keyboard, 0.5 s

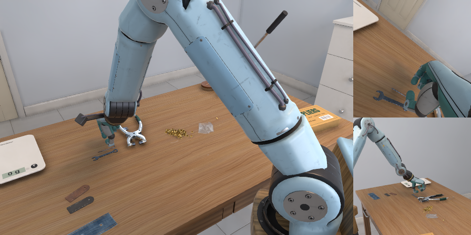R -231 553 804, -5 99 9, -50 -10 86, 7, tips 18 31 107, 18 62 108, 6 44 74, -10 41 66, -22 39 60. Camera 581, 0 50 87, 100 0 0

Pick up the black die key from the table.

> d14 f6 w2 k3 l2 x2 thumb 0 5 -1 index 0 -3 -1 middle 0 0 -1 little 0 0 -1
